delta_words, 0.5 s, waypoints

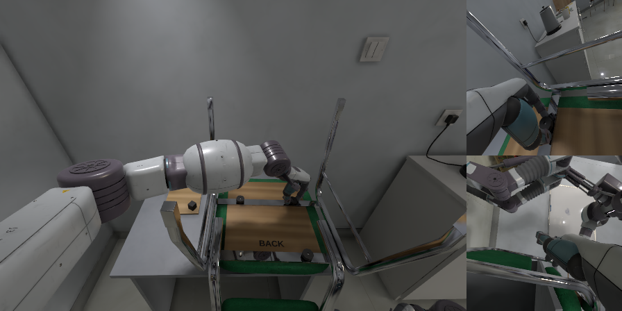R 320 704 214, -69 37 62, -72 -33 -61, 0, tips 83 118 98, 33 101 130, 7 105 137. L 227 562 510, 1 100 0, -84 1 -55, 12, tips 17 -35 153, 27 -80 155, 9 -56 87. Base. Head 0 35. Camera 1400, 0 58 81, 100 0 0

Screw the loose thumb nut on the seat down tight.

R right 0t501500500i500500500m500500500 L right 0 tipaway 0 close 12t496476497i506523495m500500499 B500500500
